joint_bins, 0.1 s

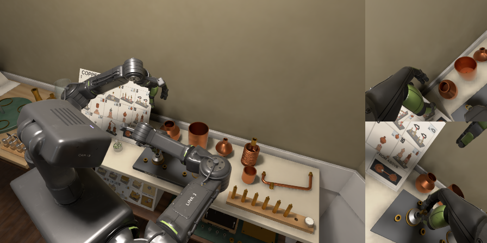R joints 88 -4 -92 96 -129 83 -96, 424 162 98, 0 0 -100, 95 32 0, 10, tips 15 34 124, 24 59 125, 6 60 125, -10 43 56, -22 41 51. L joints 88 48 -58 107 62 -103 58, 517 241 266, 0 0 -100, -98 -19 0, 58, tips 15 -10 124, 23 -83 126, 6 -83 125, -10 -40 66, -21 -39 60. Torso joints 417. Base. Camera -34 -410 909, 55 51 -67, 68 -73 1

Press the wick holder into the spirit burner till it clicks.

128 128 128 128 128 128 128 0 128 128 128 128 128 128 128 128 128 128 128 128 128 128 128 128 128 128 128 128 128 128 154 128 128 128 128 128 128 128 128 128 128 128 128 128 128 128 128 128 128 128
